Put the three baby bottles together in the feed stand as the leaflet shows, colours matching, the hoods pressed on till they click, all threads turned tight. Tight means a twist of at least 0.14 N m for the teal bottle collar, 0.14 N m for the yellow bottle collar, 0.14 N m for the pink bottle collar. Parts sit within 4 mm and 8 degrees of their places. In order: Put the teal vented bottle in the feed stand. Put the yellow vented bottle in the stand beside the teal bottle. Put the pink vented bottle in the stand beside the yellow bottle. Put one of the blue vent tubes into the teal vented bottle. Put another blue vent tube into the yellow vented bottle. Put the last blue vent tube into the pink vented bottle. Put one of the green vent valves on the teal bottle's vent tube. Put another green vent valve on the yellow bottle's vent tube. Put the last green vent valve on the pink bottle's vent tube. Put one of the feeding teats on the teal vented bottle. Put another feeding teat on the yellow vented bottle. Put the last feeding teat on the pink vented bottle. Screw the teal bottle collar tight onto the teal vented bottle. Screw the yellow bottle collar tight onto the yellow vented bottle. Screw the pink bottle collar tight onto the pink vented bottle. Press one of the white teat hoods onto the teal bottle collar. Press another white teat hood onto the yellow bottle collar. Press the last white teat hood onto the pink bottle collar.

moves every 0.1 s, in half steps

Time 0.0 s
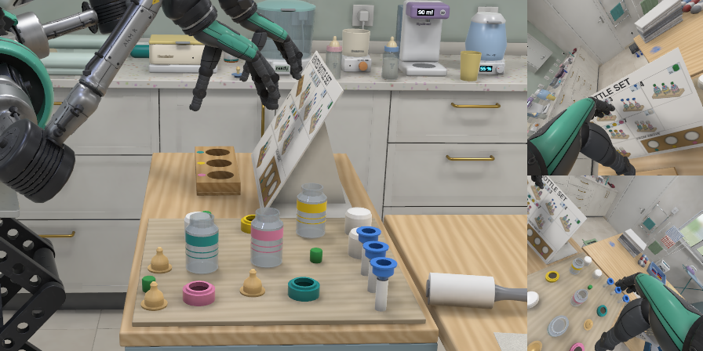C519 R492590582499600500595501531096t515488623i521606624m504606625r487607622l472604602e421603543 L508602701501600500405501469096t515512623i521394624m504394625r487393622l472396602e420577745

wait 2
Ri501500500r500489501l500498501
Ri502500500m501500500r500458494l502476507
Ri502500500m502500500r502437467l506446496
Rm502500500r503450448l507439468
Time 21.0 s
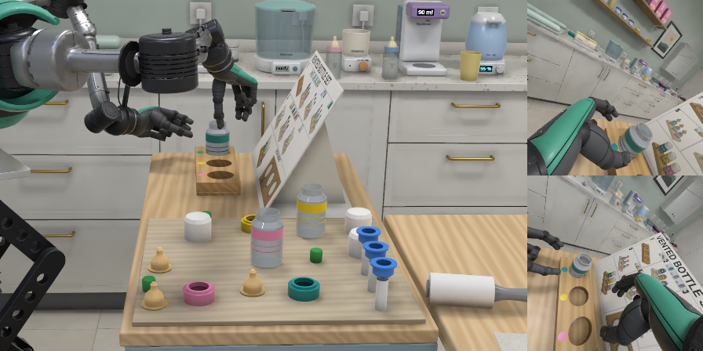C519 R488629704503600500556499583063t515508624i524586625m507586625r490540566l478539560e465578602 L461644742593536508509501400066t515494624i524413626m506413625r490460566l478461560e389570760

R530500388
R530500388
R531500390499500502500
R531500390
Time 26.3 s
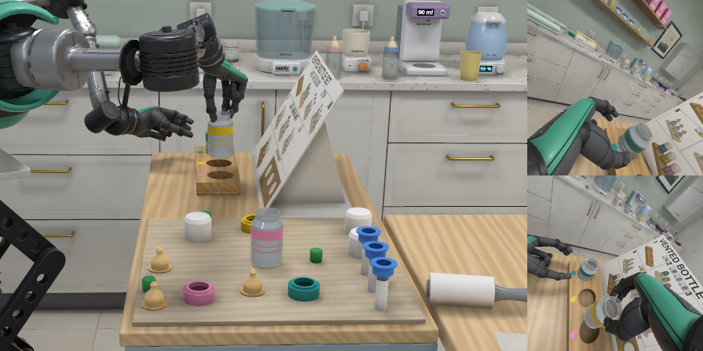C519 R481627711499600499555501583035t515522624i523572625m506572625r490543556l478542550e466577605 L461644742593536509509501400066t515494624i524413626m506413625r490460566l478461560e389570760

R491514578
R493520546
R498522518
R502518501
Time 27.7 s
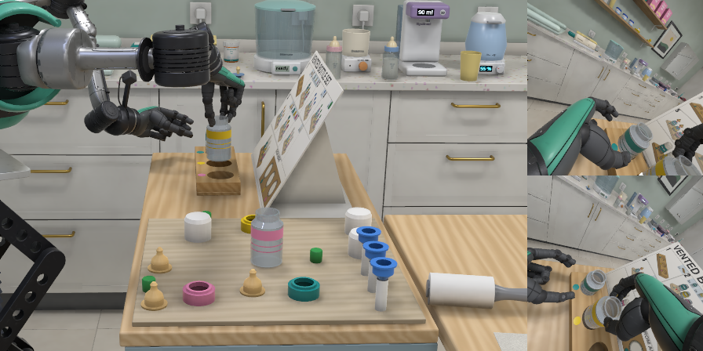C519 R480634722500600501555499583035t515522624i523572625m506572625r490543556l478542550e468579616 L461644742593536508509501400066t515494624i524413626m506413625r490460566l478461560e389570760

R501526496503500499500
R500526500
R500526500
R499524502
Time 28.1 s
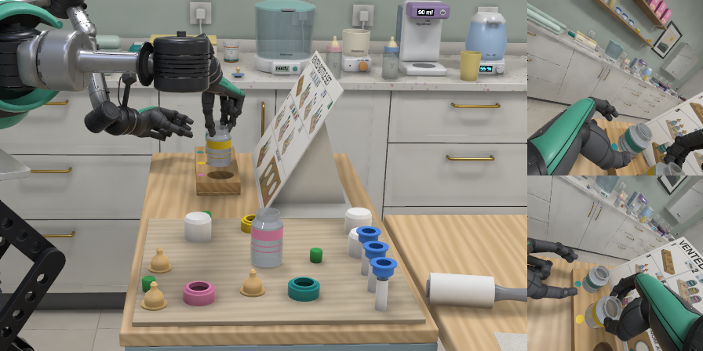C519 R480640722500600502555499583035t515522624i523572625m506572625r490543556l478542550e469581615 L461644742593536508509501400066t515494624i524413626m506413625r490460566l478461560e389570760

R500518500
R498512499t500520495i499489497m500491497
hold
hold
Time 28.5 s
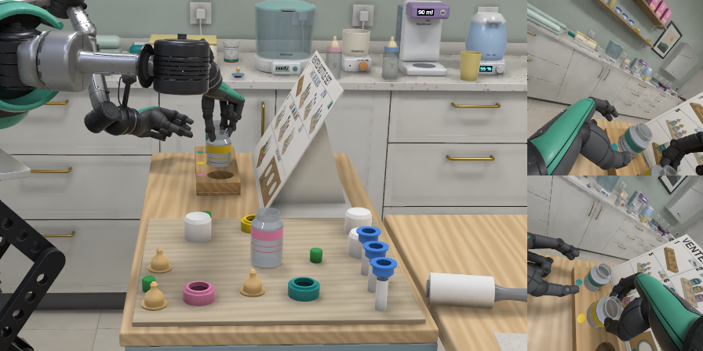C519 R480642722500600502555498583034t514522624i524571625m506572625r490543556l478542550e469582615 L461644742593536508509501400066t515494624i524413626m506413625r490460566l478461560e389570760

hold
Rt502515497i499492498m500493498
R500500500t501505499i500497499m500497499
Rt500499500i500501500m500501500
Rt500499500i500501500m500501500
Rt500499500i500502500m500502500
Rt500498500i500502500m500502500
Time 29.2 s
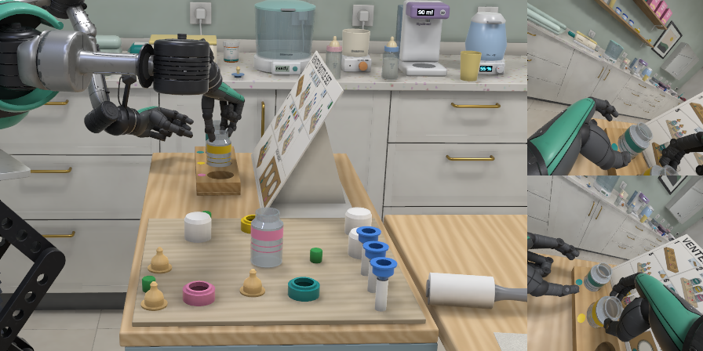C519 R480642722500600502555499583039t514520624i524574625m506574625r490543556l478542550e469582615 L461644742593536508509501400066t515494624i524413626m506413625r490460566l478461560e389570760

R500494500t500497500i500502500m500503500
R501476498t500492500i500508500m500508500r500499504l500499503e499484494
R502456489t501489500i500511500m500511500
R508448460r500498507l501498506
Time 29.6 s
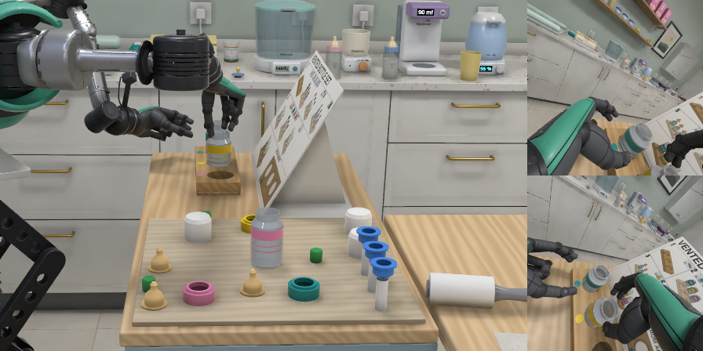C519 R480638721500600502555498583054t514513624i524581625m506582625r490542559l478541553e468580614 L461644742593536508509501400066t515494624i524413626m506413625r490460566l478461560e389570760

R516452424t501494500l500499503
R522464399r500501503
R524478390r500500502l500500502
R523490388r500500502
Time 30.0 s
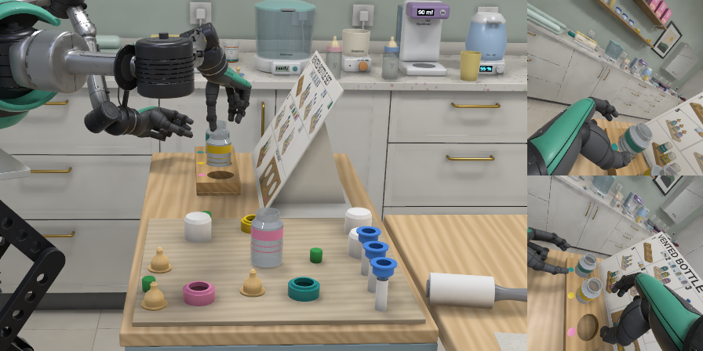C519 R484630703500600502556498583064t515507624i524586625m506586625r490542564l478540556e462579596 L461644742593536508509501400066t515494624i524413626m506413625r490460566l478461560e389570760

R523496388
R525498389497500501500r500499501l501500502
R525500389r500499501
R523500388
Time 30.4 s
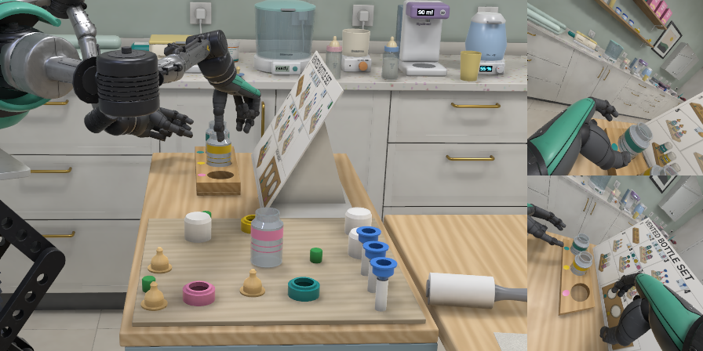C519 R489629679500600502556498583064t515507624i524586625m506586625r490540566l479540559e449582577 L461644742593536508509501400066t515494624i524413626m506413625r490460566l478461560e389570760

R523500388
R525500389e429514445
R525500389497500501500e432520454 Le497502501
R525500389e434520462
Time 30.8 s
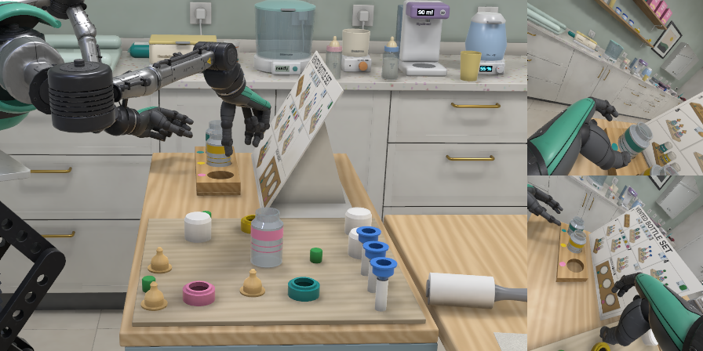C519 R494630656500600501556499583064t515507624i524586625m506586625r490540566l479540559e434585565 L460645742593536508509501400066t515494624i524413626m506413625r490460566l478461560e389570760

R524498390e439514468
R523500388e445510475
R525500389e452512482
R525498389e457514485
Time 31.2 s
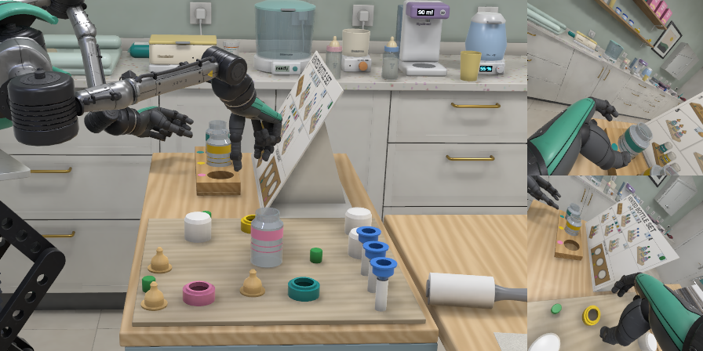C519 R499629633500600501556499583064t515507624i524586625m506586625r490540566l479540559e422588560 L460644742593536508509501400066t515494624i524413626m506413625r490460566l478461560e389570760

R524500390
R524504390497500501500
R524508393
R521514405
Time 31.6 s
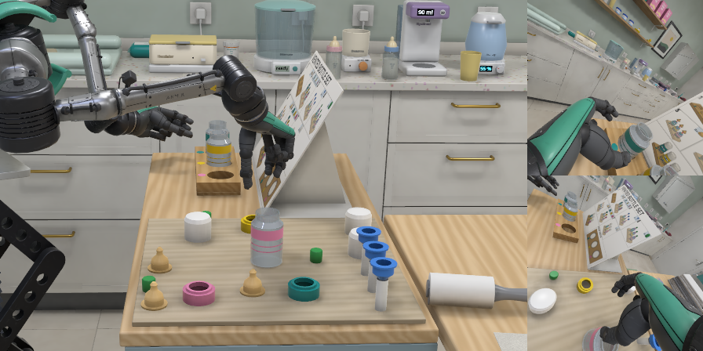C519 R504630610500600501556499583064t515507624i524586625m506586625r490540566l479540559e416590558 L460644742593536508509501400066t515494624i524413626m506413625r490460566l478461560e389570760

R516518424e491510499
R510520453
R505520479
R503514495
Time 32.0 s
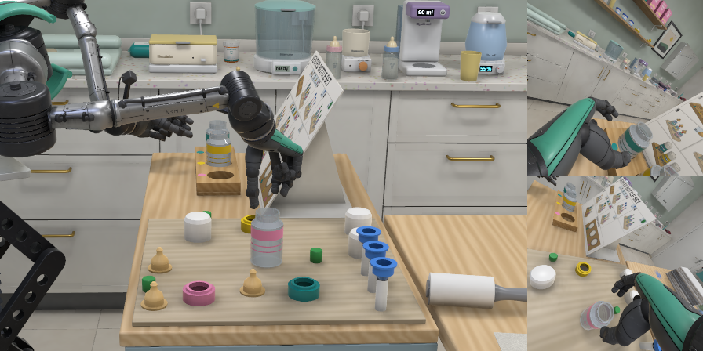C519 R506634599500600501556500583064t515507624i524586625m506586625r490540566l479540559e415591558 L461644742593536509509501400066t515494624i524413626m506413625r490460566l478461560e389570760

R500510500
hold
hold
R500500500
hold
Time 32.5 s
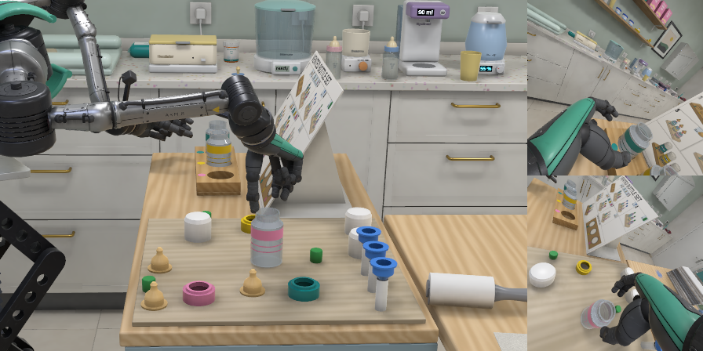C519 R506636599500600500556500583064t515507624i524586625m506586625r490540566l479540559e415591558 L461644742593536509509501400066t515494624i524413626m506413625r490460566l478461560e389570760

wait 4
R499500502
hold
hold
R500498500
hold
R500502500t500504500i499496500m500497500
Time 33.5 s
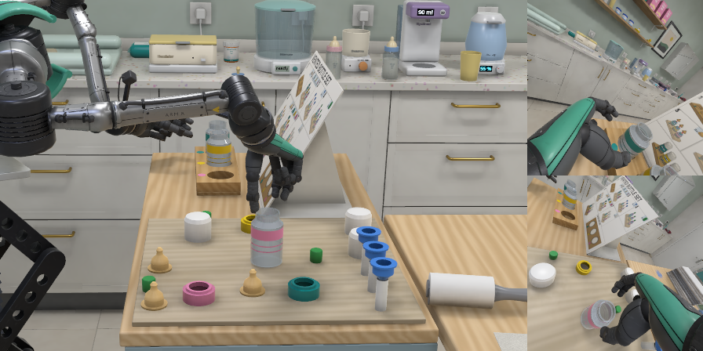C519 R506636599500600500556500583064t515507624i524586625m506586625r490540566l479540559e415591558 L461644742593536508509501400066t515494624i524413626m506413625r490460566l478461560e389570760

R500516500t500510500i499490500m500492500
R500532500t500513500i500487500m500488500
R500530500t500512500i500488500m500488500
R500520500t500510500i500494500m500489500
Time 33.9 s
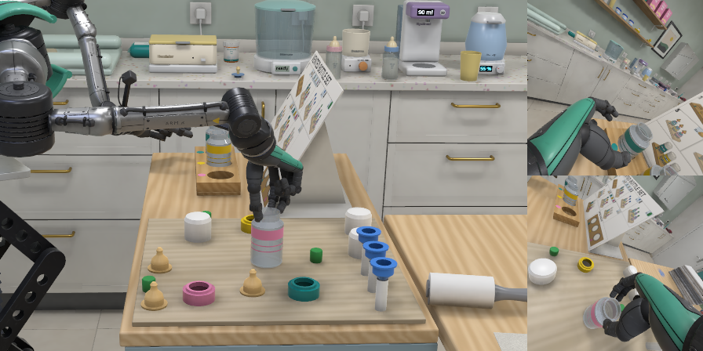C519 R507641599500600500556500583038t515520624i524572625m506573625r490540566l479540559e415591558 L461644742593536508509501400066t515494624i524413626m506413625r490460566l478461560e389570760

R500508500t500503500i500496500m500495500
Rt500501500i500499500m500499500
Rt501510498i499495499m500496498r500500498l500500499
Rt502519496i499492498m500493497r500500497l500500497
R498498499t502521495i499491498m500491497
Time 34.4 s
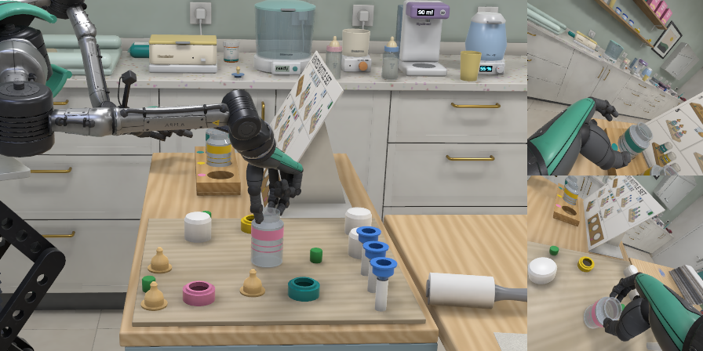C519 R507642599500600500556500583035t515521624i524571625m506571625r490540564l479540557e415591558 L461644742593536508509501400066t515494624i524413626m506413625r490460566l478461560e389570760

R497478505t502521495i499489498m500490497r500500497l501500498
R496458517500504500500m500489497r500500497l501501498
R489450548500512500500l501501498
R481454581500520500500r500500497l500500498e494494498
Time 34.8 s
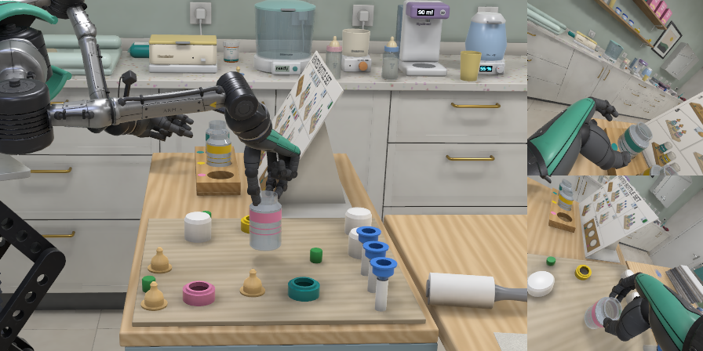C519 R505634605500600500560500580035t515521624i524570625m506571625r491540561l479540555e414590557 L461644742593536509509501400066t515494624i524413626m506413625r490460566l478461560e389570760

R474464603500524500500l500500498e503492499
R474476610500526500500r500501497l500500498e513488502
R473486612500528500500e525486505
R474492613503528499500l500501498e537486510
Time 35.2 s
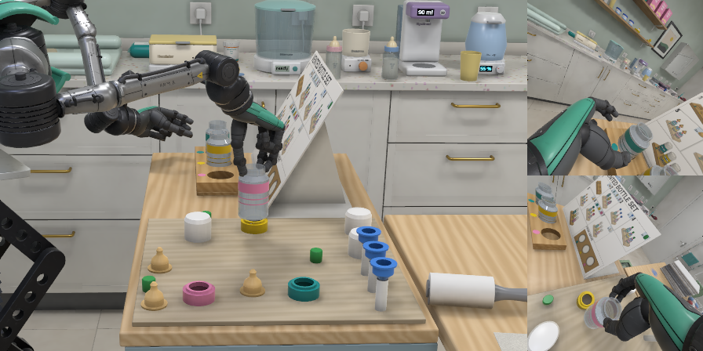C519 R500630628500600499574500567035t515521624i524570625m506571625r491541558l479540552e416588558 L461644742593536509509501400066t515494624i524413626m506413625r490460566l478461560e389570760

R473494615503528499500r499501499e550488515
R473494615502528501500
R471492614500528500500
R473492612500528500500r500501499
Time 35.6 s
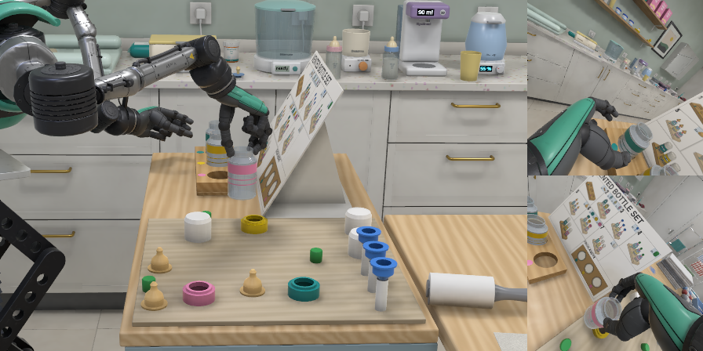C519 R494629652500600500586500551035t515521624i524570625m506571625r490542557l478541551e430585563 L461644742593536509509501400066t515494624i524413626m506413625r490460566l478461560e389570760

R474494613503528499500
R474494613503528499500
R471494614500528500500
R471494614500528500500
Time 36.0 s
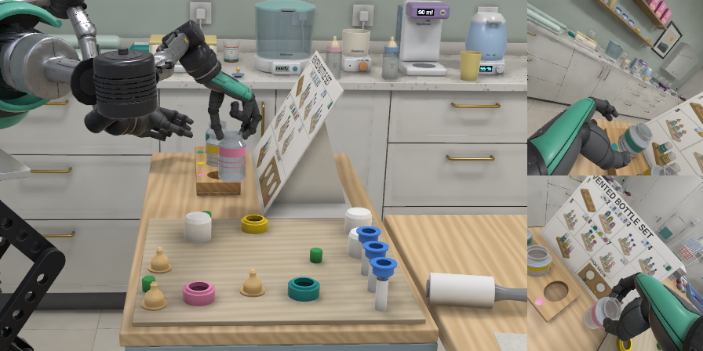C519 R488627675500600500594500533034t515521624i524570625m506571625r490542556l478541551e450582579 L461644742593536509509501400066t515494624i524413626m506413625r490460566l478461560e389570760

R473496615502528501500e587480622
R474500610502528501500
R477506598500524500500
R478514579500518500500
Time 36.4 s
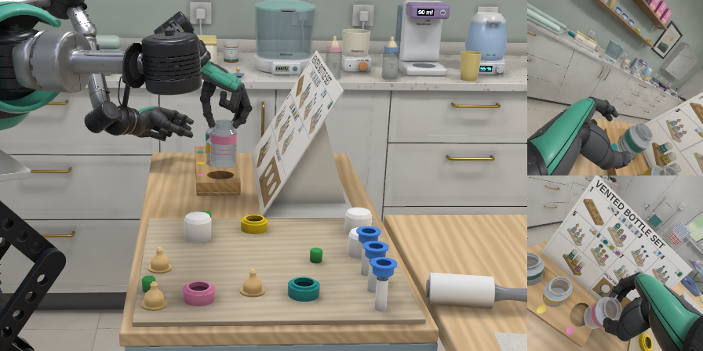C519 R483628697500600500599500515034t515521624i524570625m506571625r490542556l478541551e466579604 L461644742593536509509501400066t515494624i524413626m506413625r490460566l478461560e389570760

R487520547500512500500
R495522518
R499518502
R498510499
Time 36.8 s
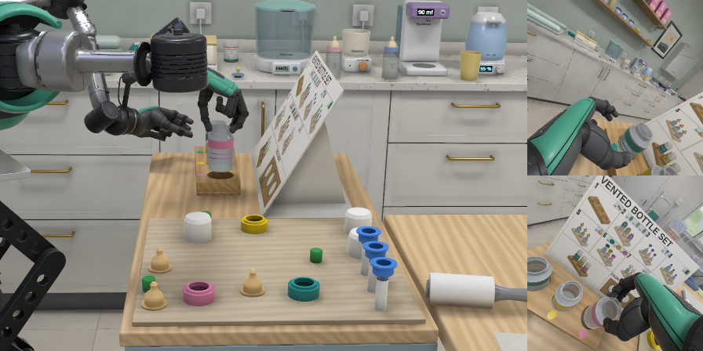C519 R482632701500600500599500511034t515521624i524570625m506571625r490542556l478541551e468580613 L461644742593536509509501400066t515494624i524413626m506413625r490460566l478461560e389570760

R500504500
hold
hold
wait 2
R500500500
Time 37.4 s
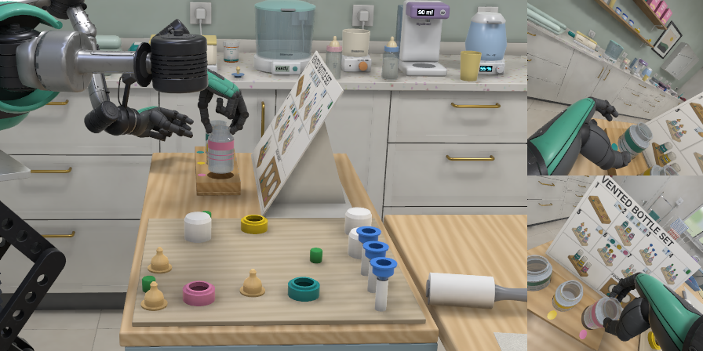C519 R482633701500600500599500512034t515521624i524570625m506571625r490542556l478541551e468580613 L461644742593536508509501400066t515494624i524413626m506413625r490460566l478461560e389570760

hold
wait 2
R498508499
R498518499501500498500
R498524499
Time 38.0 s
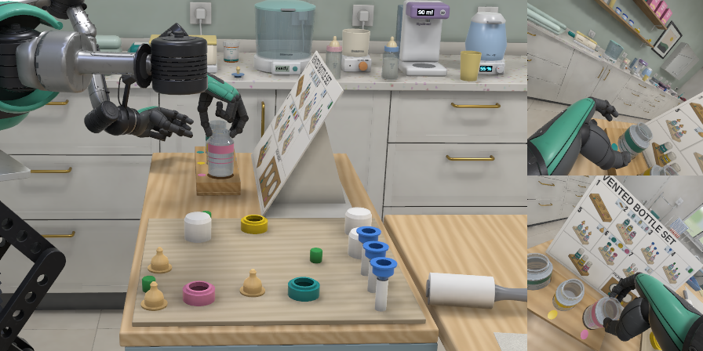C519 R482635701500600501599500511034t515521624i524570625m506571625r490542556l478541551e468581613 L461644742593536508509501400066t515494624i524413626m506413625r490460566l478461560e389570760

R500526500
R500526500
R499524502
R499516502
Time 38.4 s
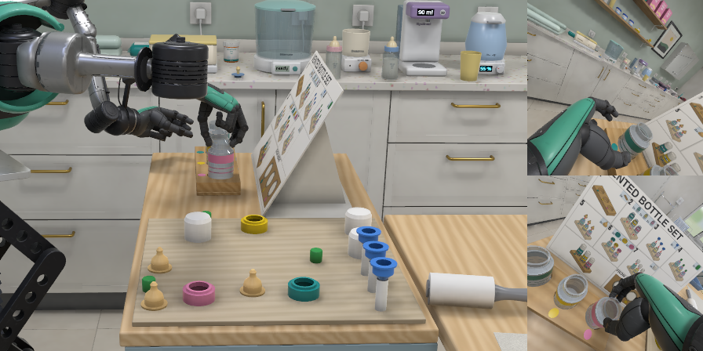C519 R482641701500600501599500512034t515521624i524570625m506571625r490542556l478541551e468583613 L461644742593536508509501400066t515494624i524413626m506413625r490460566l478461560e389570760

R500510500
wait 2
Rt501516496i499492498m500493498
R500500500t500505499i500497499m500498499
Rt500499500i500501500m500501500
Rt500499500m500501500
Rt500499500i500502500m500502500
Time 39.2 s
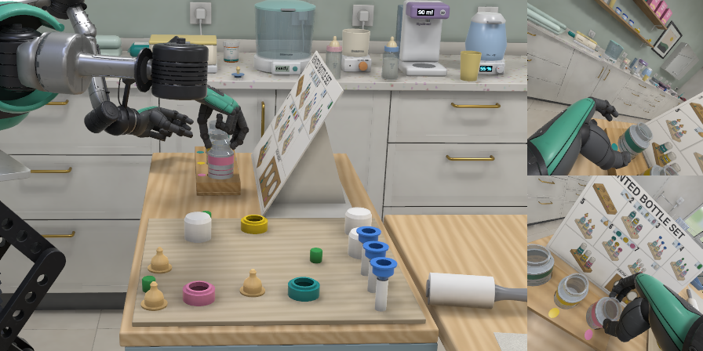C519 R482641701500600501599499511039t515519624i525572625m506573625r490542556l478541551e468584613 L461644742593536508509501400066t515494624i524413626m506413625r490460566l478461560e389570760

Rt500498500i500503500m500502500
R498496499m500502500
R502480494t500493500i500508500m500507500r500499502l500499502e498486496
R507464483t500490500i499511500m500511500r500498506l500498505
R518462452t500492500i499510500l500499504
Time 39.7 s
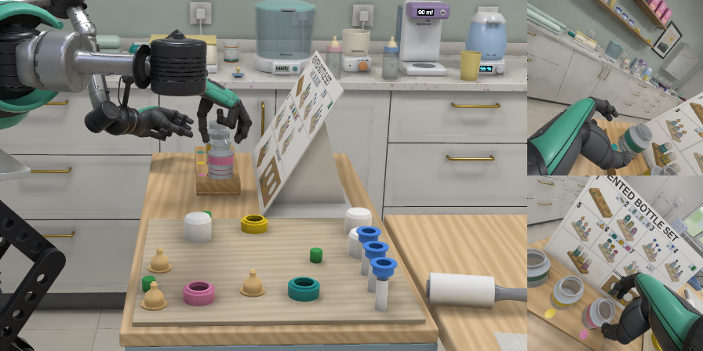C519 R483637699501600501599499512057t515511624i524582625m507582625r490540560l478540554e468582611 L461644742593536508509500400066t515494624i524413626m506413625r490460566l478461560e389570760

R530474416
R539484396r500500502l500500502
R542492391r500500502
R541498393r500500502
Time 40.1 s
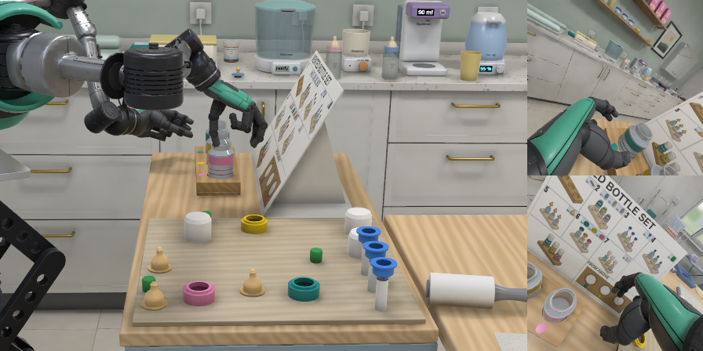C519 R491634677500600501599500512062t515508624i524585625m507585625r490540563l478540557e460582591 L461644742593536508509501400066t515494624i524413626m506413625r490460566l478461560e389570760

R541498393r500500502l501500502
R543498394r500500502
R545498395r500500502
R549498396498502499500l500500501
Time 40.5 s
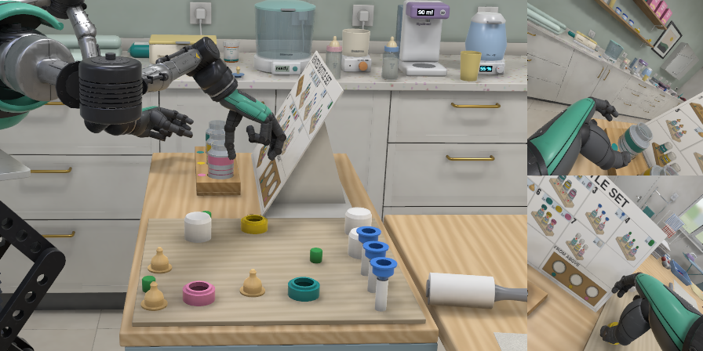C519 R500634656500600501599500512062t515508624i524585625m507585625r490540566l479540559e445583574 L460644742593536508509501400066t515494624i524413626m506413625r490460566l478461560e389570760

R555498397l500499501
R558500399e451506462
R560500401e457508471
R562498402500500500500e469506479
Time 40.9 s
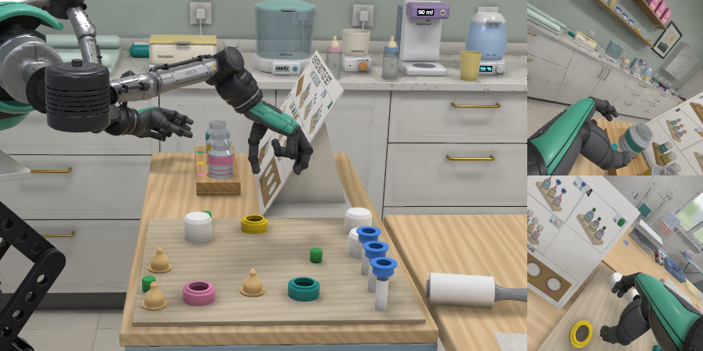C519 R513634635500600501599500511062t515508624i524585625m507585625r490540566l479539560e434584566 L461644742593536508509501400066t515494624i524413626m506413625r490460566l478461560e389570760

R565496404e479504488
R567498408
R569500409
R572498411
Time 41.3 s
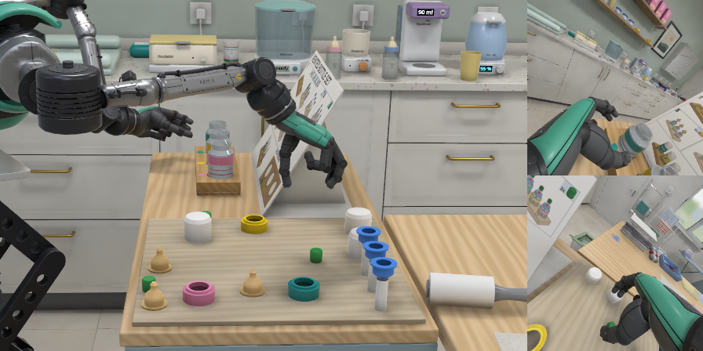C519 R527633615500600501599500511062t515508624i524585625m507585625r490540566l479539560e432585564 L460644742593536508509501400066t515494624i524413626m506413625r490460566l478461560e389570760

R574498412
R574502412
R572506411
R565510421
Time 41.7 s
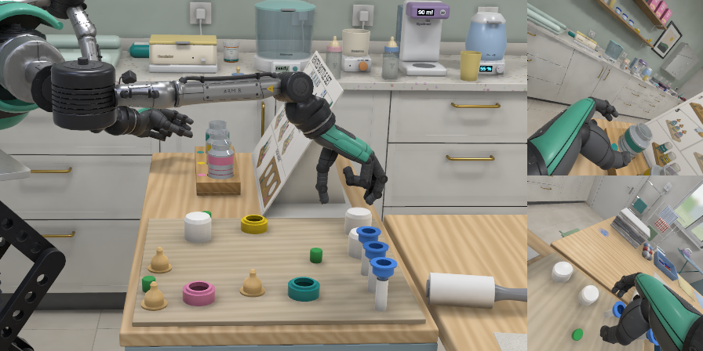C519 R542634597500600501599500511062t515508624i524585625m507585625r490540566l479539560e436584567 L461644742593536508509501400066t515494624i524413626m506413625r490460566l478461560e389570760

R554516435
R534520460
R515522481
R505516496
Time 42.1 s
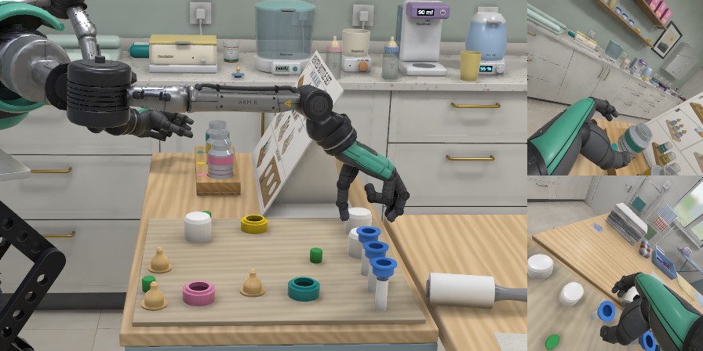C519 R548638589500600501599500511062t515508624i524585625m506585625r490540566l479539560e441584570 L461644742593536508509501400066t515494624i524413626m506413625r490460566l478461560e389570760

R500510500
R499506502499500502500
hold
hold
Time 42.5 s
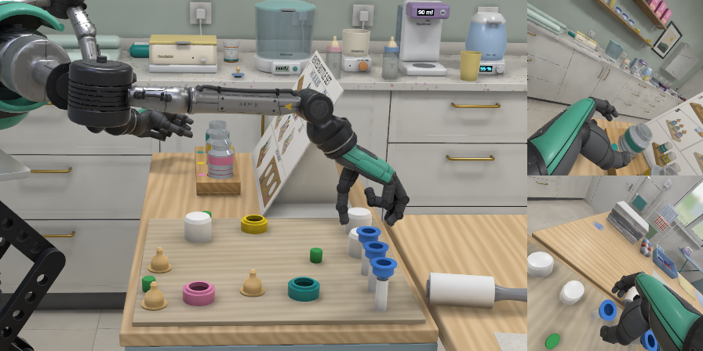C519 R548640589500600500599500511062t515508624i524585625m506585625r490540566l479539560e442584571 L461644742593536509509501400066t515494624i524413626m506413625r490460566l478461560e389570760

R502500501
hold
hold
hold
R502514497t500506500i500495500m500495500
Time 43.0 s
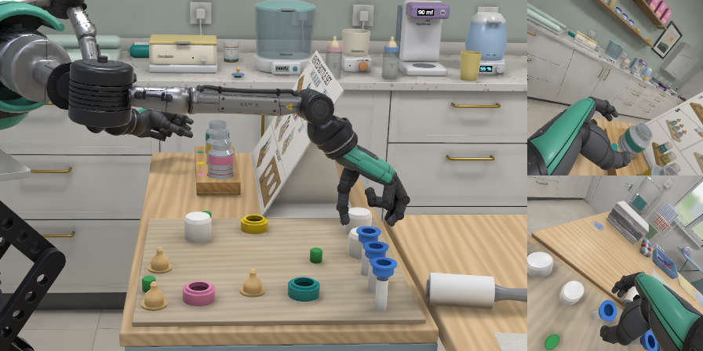C519 R549640589500600500599500511062t515508624i524585625m506585625r490540566l479539560e442584571 L461644742593536508509501400066t515494624i524413626m506413625r490460566l478461560e389570760

R503526495t500511500i500489500m500489500
R503526495t500512500i500488500m500488500
R501516498t500502500i500499500m500499500
R500508500t500506499i500498499m500498499r500500498l500501499
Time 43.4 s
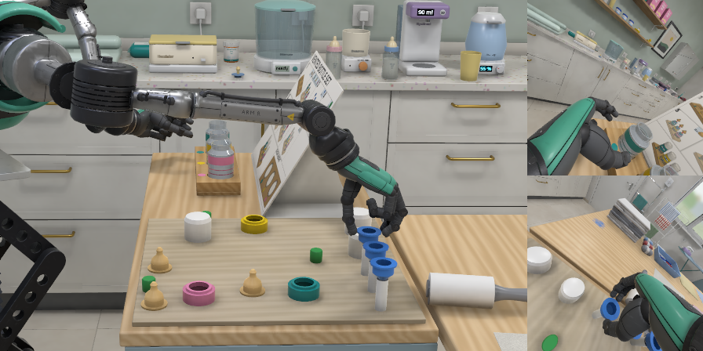C519 R549644588499600500599501511041t515519624i524575625m506574625r490540566l479539560e443584572 L461644742593536508509501400066t515494624i524413626m506413625r490460566l478461560e389570760

Rt500502500i500496500m500497500r499500500l501500500
R500498500t500503500i500495500r500500501
Rt500500501i500501500m500500501r500500501l500500501
R500494500t500506500i500499500m500499500r500500499l500500499
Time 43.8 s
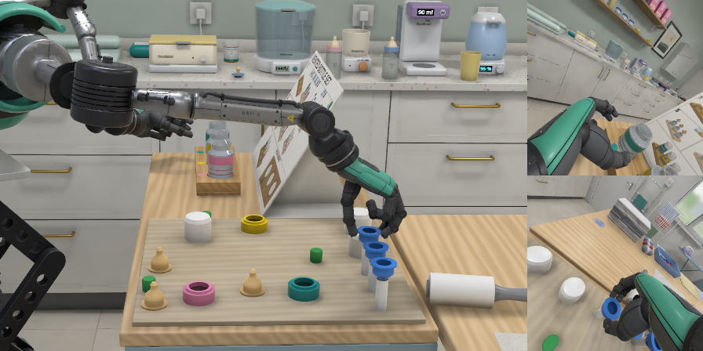C519 R549645588500600500599500511038t515520624i524572625m506572625r490540566l479539560e443584572 L461644742593536508509501400066t515494624i524413626m506413625r490460566l478461560e389570760

R500474500t500505499i500499500r500500497l500500497
R497450501t500506499i500497500m500497499
R490426508i500496500m500496499r500500497l501500497
R478416521t501506499r500500497
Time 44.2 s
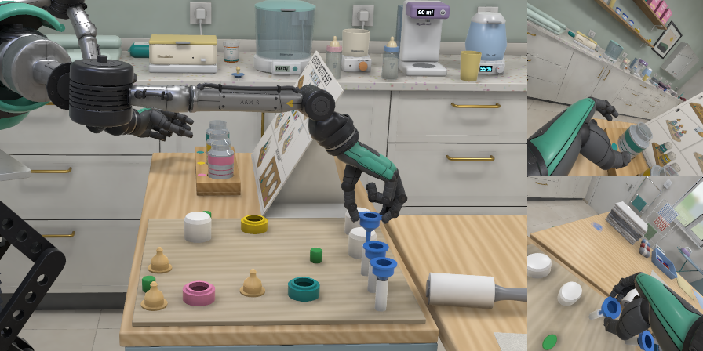C519 R549636589500600500599500511035t515523624i524572625m506572625r490540563l479539557e442583570 L461644742593536509509501400066t515494624i524413626m506413625r490460566l478461560e389570760

R456434550t501507499i499496499m500496499r500500497l501501498
R435462572500500500500i499496499r500500497l500501498e462508474 Le498500499
R424480584t501506499r500501498e462510474
R423488588500500500500t500505500i500497500m500498500l500501499e470508480
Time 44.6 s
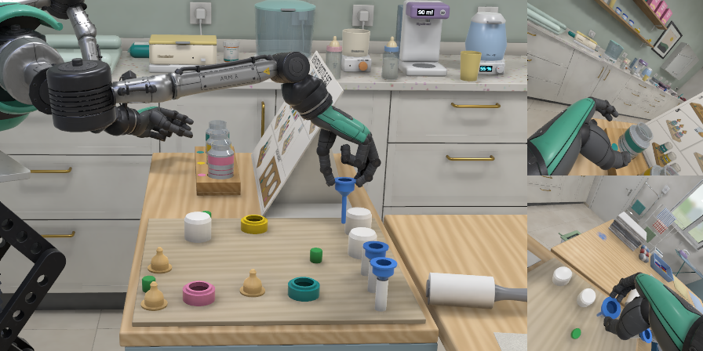C519 R537626602501600500599499511033t515523624i524572625m506571625r490540560l479540554e435584566 L460645742593536508509501400066t515494624i524413626m506413625r490460566l478461560e389570760

R429490594t500504500i500498500r500502499e483500489
R434492598t500503500m500499500r500501500l500500501e498498496
R440494602r500500502e511498505
R445492606t500502500l500499502e523498513
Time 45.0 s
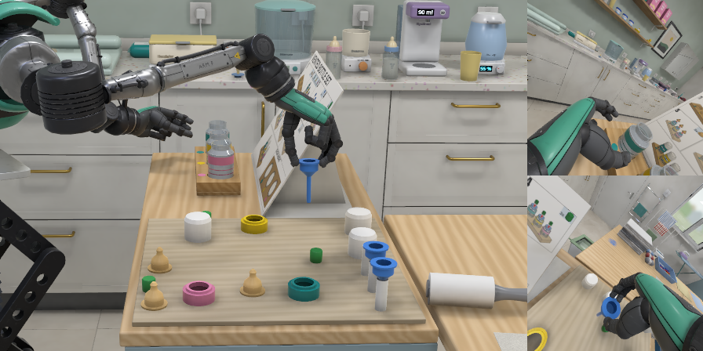C519 R523624622501600500599499511034t515523625i524572626m506571625r490541560l478540554e433584565 L460644742593536508509501400066t515494624i524413626m506413625r490460566l478461560e389570760

R450494606i500499500m500499500r500500503l501499502
R453490606t500502499
R454490607l500500502
R458492609r500500501
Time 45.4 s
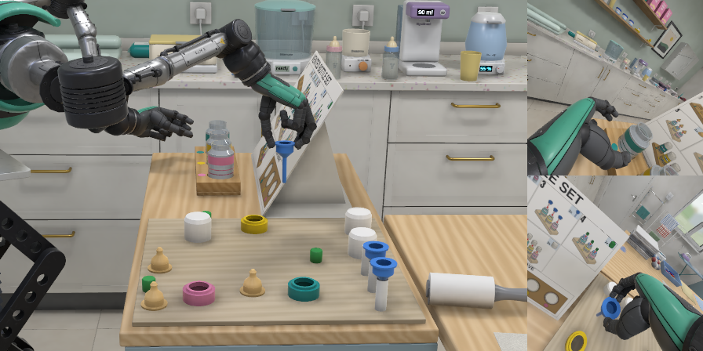C519 R513622644501600500599499511035t515522625i524572626m506571626r490541563l479539557e441583570 L461644742593536509509501400066t515494624i524413626m506413625r490460566l478461560e389570760

R459492610m500500499r500499501
R461490611
R462490610t500502500r500500501e564482570
R462490610t501503500m500499500e559480576
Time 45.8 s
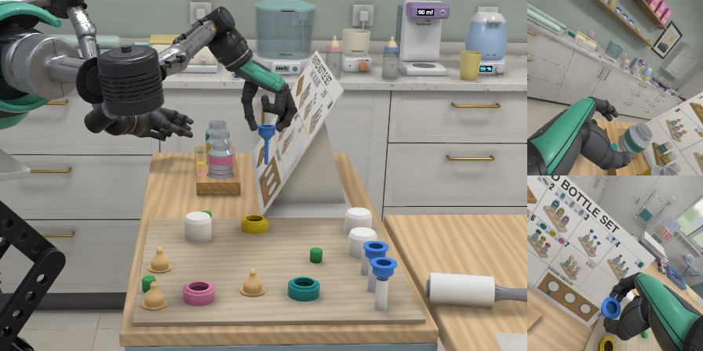C519 R505620667500600500599500511035t515522624i524572626m506572625r490540564l478540558e454580582 L461644742593536509509501400066t515494624i524413626m506413625r490460566l478461560e389570760

R462490610t501505499i499497499m500498500r500500499e555480583
R459492610r499500498l501500499
R462490610502500501500t500504499l501500498
R462492610
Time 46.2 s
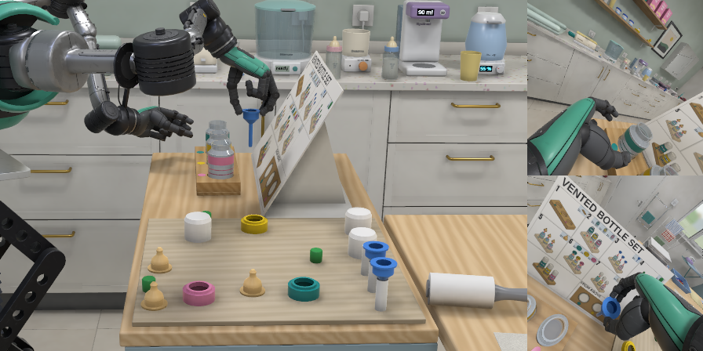C519 R497618690500600500599500511034t515523624i523572625m506571625r490540562l479540557e464577601 L461644742593536509509501400066t515494624i524413626m506413625r490460566l478461560e389570760

R462490610t500506499i500496499m500497499r500501499e529482607
R460490608t501508499r500501498l500501498e521484608
R460490608r500500497e512484607
R459492610r500501497l500500498e503486613
